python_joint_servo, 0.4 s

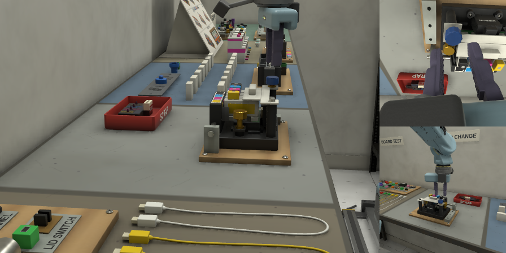R joints -2 0 -10 120 -19 70 138, 398 -45 993, 0 0 -100, -25 97 0, 27. Torso joints 400. Base. Camera 406 961 1141, 13 -95 -27, -99 -14 -1
arm.servo_j([-0.041, 0.006, -0.177, 2.097, -0.333, 1.218, 2.412])
arm.gripper.move(0.027)
torso.move(0.400)
base.move(0.000, 0.000, 0.000)

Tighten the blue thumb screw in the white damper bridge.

arm.servo_j([-0.028, -0.085, -0.185, 2.018, -0.425, 1.428, 2.324])
arm.gripper.move(0.045)
